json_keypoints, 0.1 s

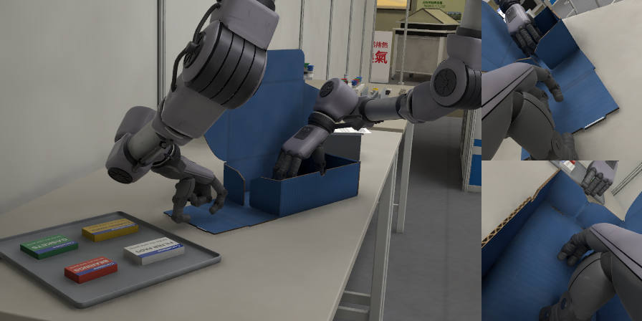R 327 -19 836, 0 0 -100, -14 99 1, 70, tips 15 3 124, 24 88 125, 5 89 124, -15 89 122, -37 89 109. L 252 281 831, 3 -10 -99, -26 96 -11, 28, tips 16 -17 109, 24 -76 110, 5 -43 75, -11 -40 66, -27 -38 59. Base. Camera -808 824 1242, 83 -50 -24, -51 -86 3
{"right": {"points": [327.3, -19.9, 956.3, 333.2, -63.9, 836.1, 321.0, 25.3, 836.6], "thumb": [15.2, 3.4, 123.8], "index": [24.3, 88.0, 125.0], "middle": [5.0, 88.8, 124.3], "ring": [-14.6, 89.3, 121.8], "little": [-36.9, 89.0, 109.1]}, "left": {"points": [247.6, 293.7, 949.9, 245.3, 304.2, 828.0, 258.0, 257.9, 833.3], "thumb": [15.7, -16.7, 108.8], "index": [23.6, -76.4, 109.9], "middle": [5.0, -43.4, 74.8], "ring": [-11.3, -40.2, 65.6], "little": [-27.1, -37.8, 59.5]}, "base": [0.0, 0.0, 0.000]}

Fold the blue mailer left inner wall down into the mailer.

{"right": {"points": [324.6, -22.1, 942.0, 330.1, -65.5, 821.9, 318.4, 22.0, 822.2], "thumb": [15.1, 6.0, 124.5], "index": [24.2, 88.3, 125.7], "middle": [5.0, 88.8, 125.3], "ring": [-14.7, 88.9, 121.7], "little": [-36.7, 88.7, 109.4]}, "left": {"points": [246.6, 294.4, 937.9, 244.2, 305.2, 816.0, 257.0, 258.9, 821.2], "thumb": [15.6, -16.3, 108.8], "index": [23.5, -76.6, 110.0], "middle": [5.0, -43.5, 74.5], "ring": [-11.5, -40.2, 65.1], "little": [-27.1, -37.8, 59.7]}, "base": [-0.1, 0.0, 0.000]}
